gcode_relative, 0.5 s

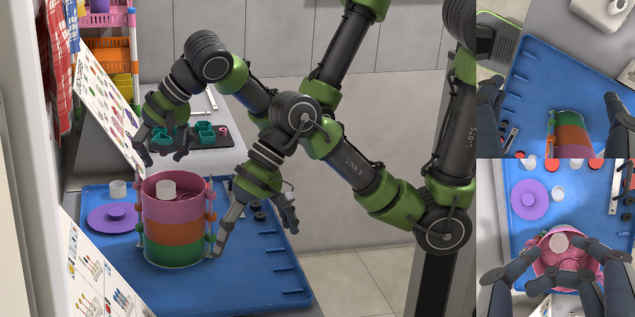R 584 -2 203, 7 -18 -98, -99 -10 -5, 16, tips 0 -29 145, 12 29 147, -12 -22 98. L 440 199 136, 0 0 -100, 93 37 0, 126, tips 0 79 143, 12 -78 144, -12 -79 144. Base. Camera 660 1103 761, -18 -87 -45, -98 19 2

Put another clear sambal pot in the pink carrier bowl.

T1 G91 G1 X46.5 Y-102.9 Z-38.6 A4.4 B1.0 C-7.8 S15.6
